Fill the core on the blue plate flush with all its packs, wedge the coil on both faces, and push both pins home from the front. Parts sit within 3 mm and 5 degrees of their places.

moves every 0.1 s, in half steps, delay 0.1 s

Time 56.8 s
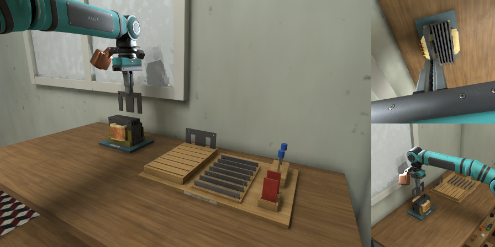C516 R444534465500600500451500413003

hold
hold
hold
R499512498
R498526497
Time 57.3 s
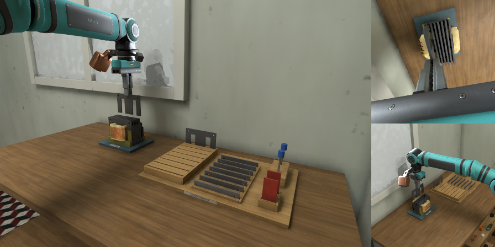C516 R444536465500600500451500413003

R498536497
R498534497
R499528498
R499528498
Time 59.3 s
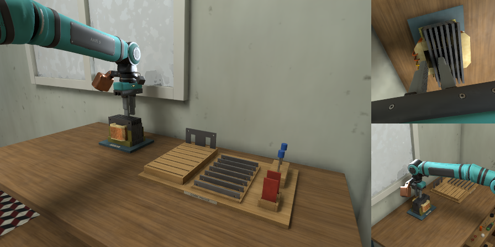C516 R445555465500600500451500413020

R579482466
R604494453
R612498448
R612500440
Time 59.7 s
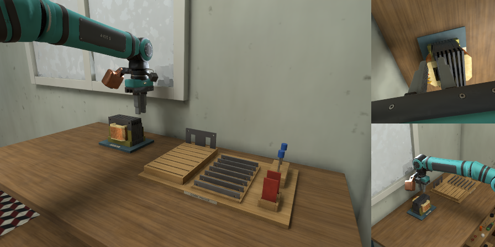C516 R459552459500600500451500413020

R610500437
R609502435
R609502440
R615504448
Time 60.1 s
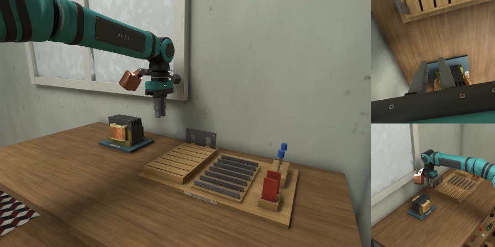C516 R479553448499600500451500413020

R618504456
R621504466
R618506473
R601512480
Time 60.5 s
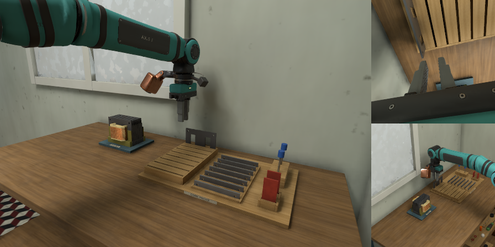C516 R501554441499600500451500413020

R578522486
R543522492
R518518497
hold
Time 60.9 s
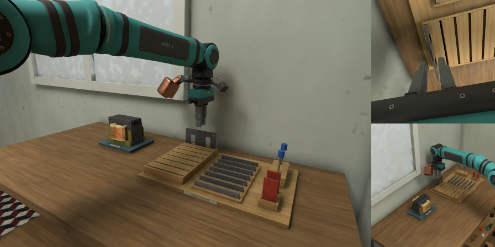C516 R514558439499600500451500413020

R499504498
hold
hold
hold
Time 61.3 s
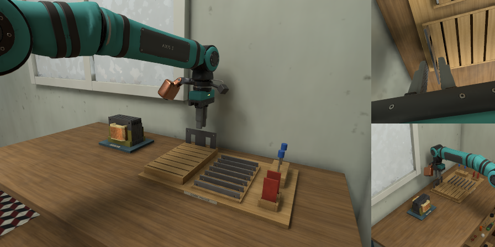C516 R514559439500600500451500413020

R498504497
R498512497
R498518497
R497516500
R497510500
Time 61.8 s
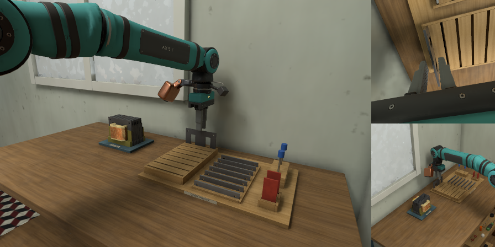C516 R514562439500600500451500413020

hold
hold
R499496498500500500480
hold
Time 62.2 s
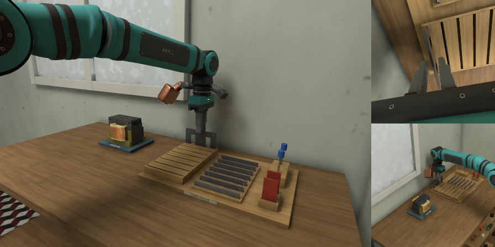C516 R514563439500600500451500413020

R499498498
hold
R499496498
R499482498
R499462498
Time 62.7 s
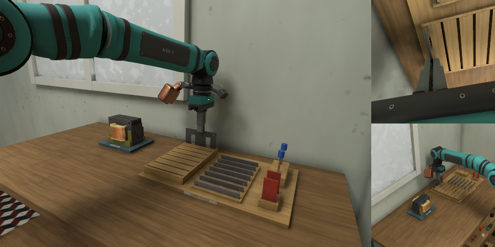C516 R514563439500600500451500413003

R496424498
R495394496
R487374499
R477376502
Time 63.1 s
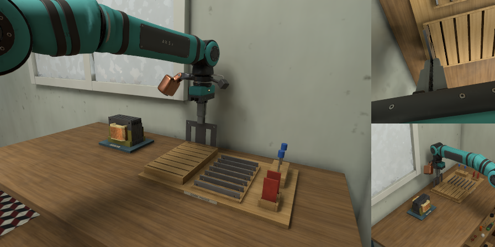C516 R514553439500600500451499413003

R447394508
R418418512
R391448519
R380474524
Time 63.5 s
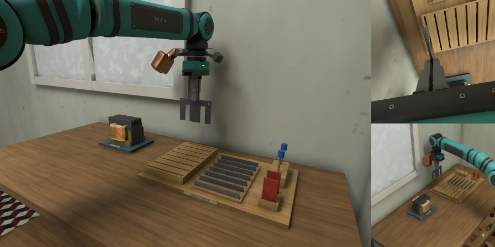C516 R506534440500600500451499413003

R377492533
R380496541
R381496547
R383496553
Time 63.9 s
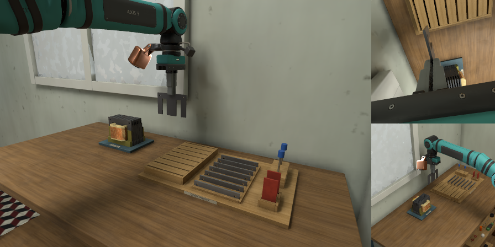C516 R485531446500600499451500413003

R384496558
R386496561
R386496561
R390498559
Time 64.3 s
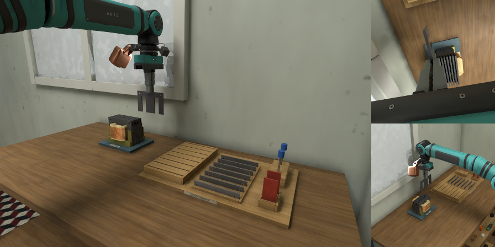C516 R464531456500600499451499413003

R405506550
R427516539
R457520523
R480518509
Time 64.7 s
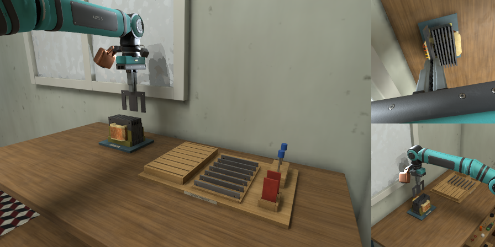C516 R447533466500600499451500413003

R493508500
hold
hold
R499512498
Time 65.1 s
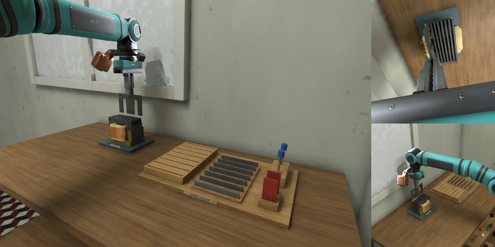C516 R445536467500600500451500413003

R500528497
R500536497
R499532498
R499528498
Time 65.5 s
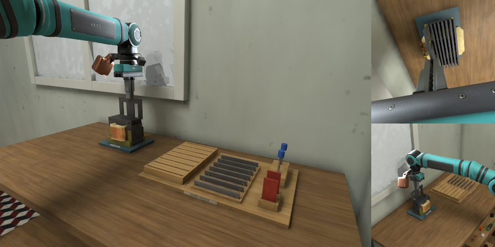C516 R445540467500600500451499413003

R496528498
R498540497
R498554497
R499556498
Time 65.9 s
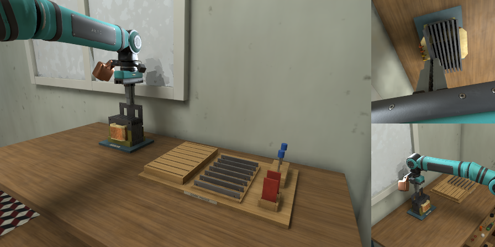C516 R445546467500600500451500413003

R499548498
R497526500
hold
hold
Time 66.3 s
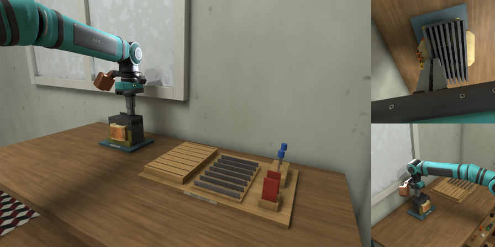C516 R445556467500600500451499413003

R499496498
hold
R499498498502500499517
hold
hold
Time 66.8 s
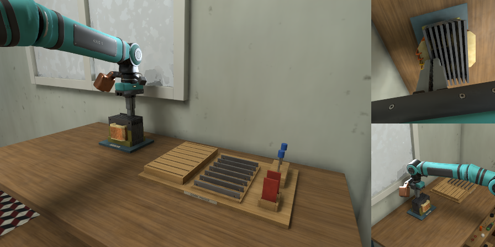C516 R445556467500600500451500413009

hold
R499496498
R501484492
R510472483
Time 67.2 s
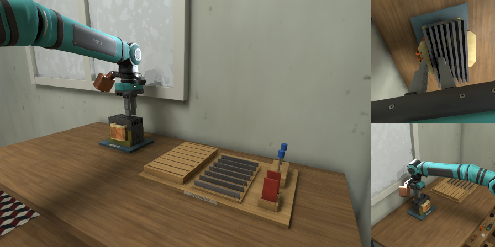C516 R445556467500600500451500413020

R532472455
R554482427
R571494403
R577502397
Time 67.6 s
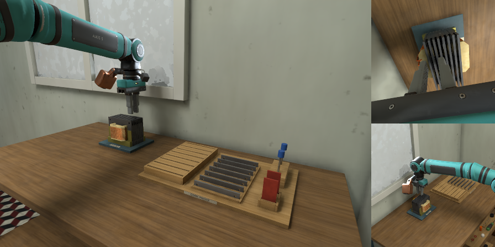C516 R450553461500600500451500413020

R577508397
R578512399
R577514397
R577518397
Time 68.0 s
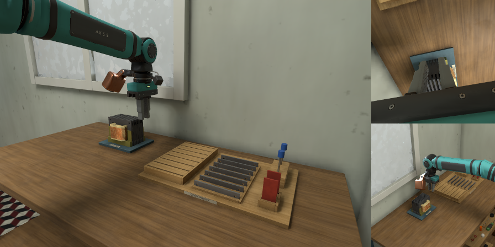C516 R464554443500600501451500413020

R575518398
R575520398
R576520400
R578518399
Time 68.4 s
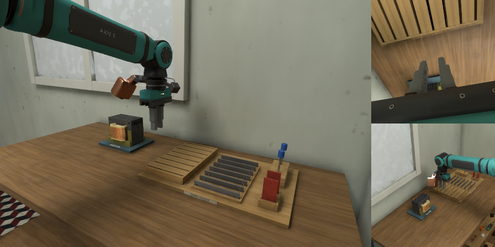C516 R479558425500600501451500413020

R577518397
R577518397
R575518398
R576520400
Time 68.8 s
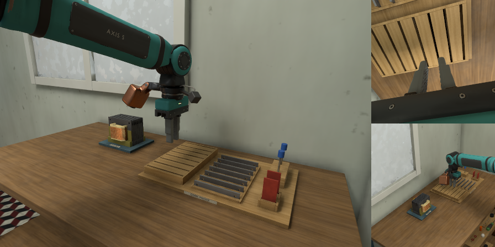C516 R493562406500600501451501413020

R578520399
R578520399
R577520397
R574522401
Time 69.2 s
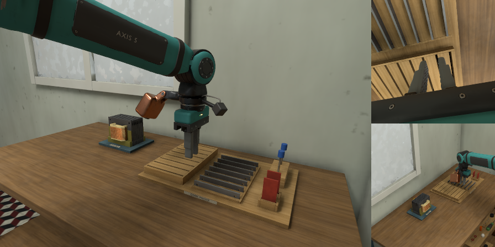C516 R507566389500600501451501413020

R563526416
R550530435
R528528463
R512522482
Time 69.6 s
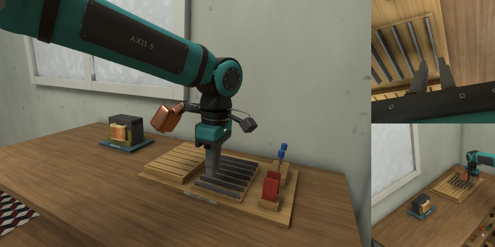C516 R519571373500600501451501413020

hold
hold
R497498500
hold
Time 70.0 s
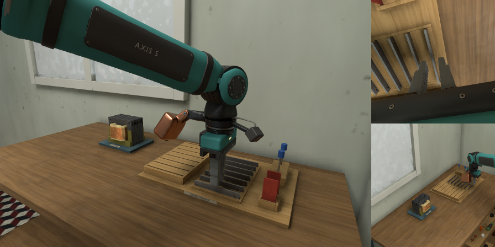C516 R521574371500600500451500413020

hold
R497506500
R498514501
R498520501
R497520500
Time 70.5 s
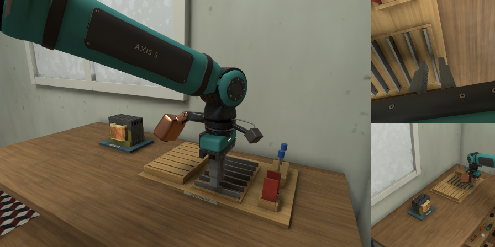C516 R521576371500600500451500413020

hold
hold
R499500498
R499498498500500500480
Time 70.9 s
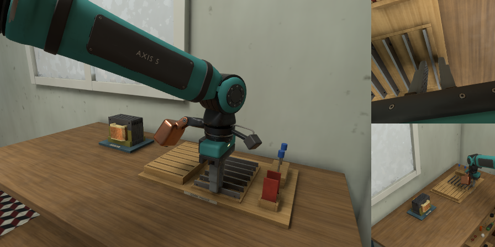C516 R521578371500600500451500413020

hold
hold
hold
R497494500
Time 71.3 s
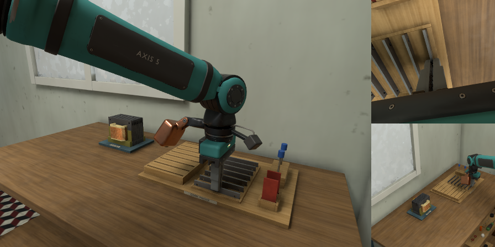C516 R521579371500600500451500413003

R497480500
R496460501
R483432514
R466412531
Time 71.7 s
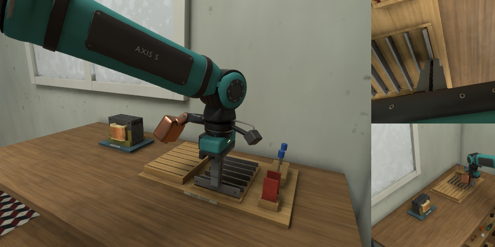C516 R520575372500600500451500413003

R442418556
R423440574
R412460587
R410466591
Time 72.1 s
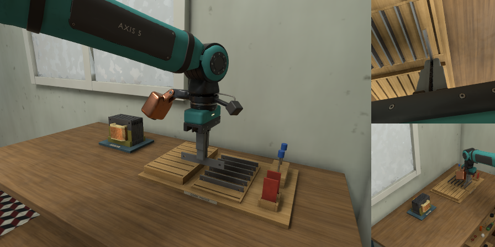C516 R510562382501600500451500413003

R407466590
R407466590
R407466590
R407468590
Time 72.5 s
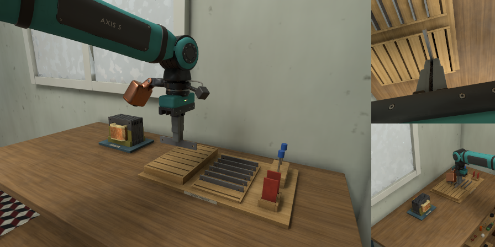C516 R494556399501600500451500413003

R407468590
R408468592
R408468592
R408470592
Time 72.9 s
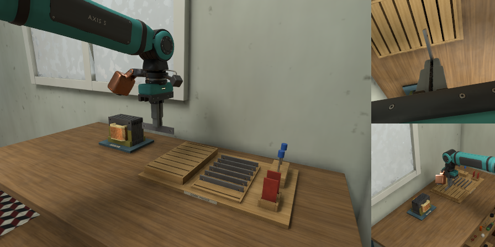C516 R477551415501600500451500413003

R408474592
R407478593
R407484593
R405488594
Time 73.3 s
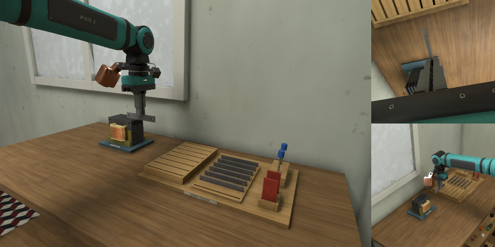C516 R461547432501600500451500413003

R407492593
R408498592
R421510578
R438518561
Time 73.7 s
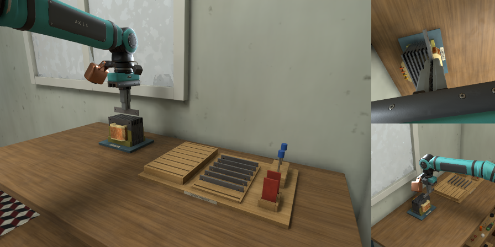C516 R444546448501600500451500413003

R464522535
R483518514
R496512501
R499504498
